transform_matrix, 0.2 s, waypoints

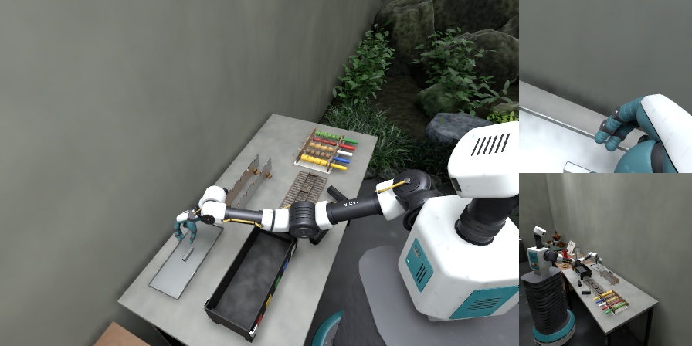R 735 -321 104, 19 36 -91, 88 -48 -1, 30, tips 15 24 125, 24 69 125, 6 69 126, -10 40 66, -21 39 59. Base. Camera 434 319 1030, 0 -72 -69, -100 6 -6
matrix: 0.439 0.878 0.189 0.735 0.803 -0.478 0.357 -0.321 0.404 -0.005 -0.915 0.104; gripper: 0.030; thumb: 0.015 0.024 0.125; index: 0.024 0.069 0.125; middle: 0.006 0.069 0.126; ring: -0.010 0.040 0.066; little: -0.021 0.039 0.059
base: 0.000 0.000 0.000

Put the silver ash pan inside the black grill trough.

matrix: 0.438 0.878 0.191 0.735 0.802 -0.478 0.358 -0.321 0.405 -0.003 -0.914 0.088; index: 0.024 0.070 0.125; middle: 0.006 0.070 0.125
